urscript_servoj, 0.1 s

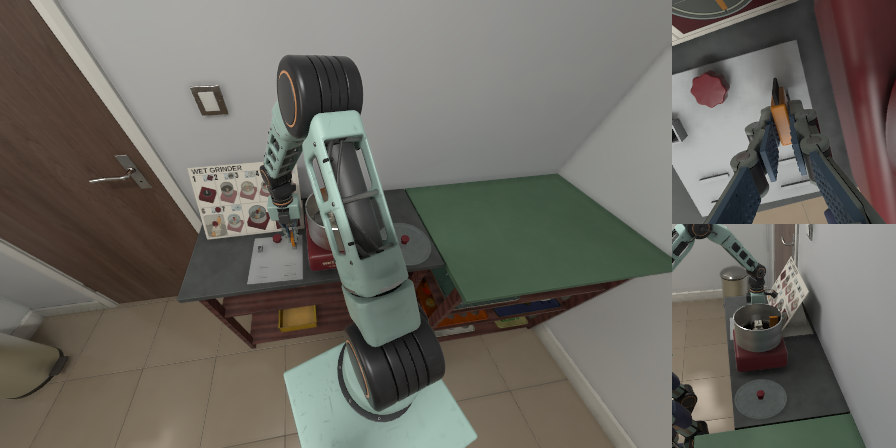R joints 3 41 10 102 -12 38 32, 525 37 67, -1 -1 -100, -31 -95 2, 11. Torso joints 378. Base. Camera -8 103 712, 61 -28 -75, -41 -91 0
servoj([0.0540, 0.7137, 0.1766, 1.7848, -0.2080, 0.6693, 0.5636])
rq_move(235)
set_torso([0.378])
set_base([0.000, 0.000, 0.0000])

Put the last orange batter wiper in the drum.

servoj([0.0562, 0.6983, 0.1795, 1.7869, -0.2043, 0.6818, 0.5607])
rq_move(255)
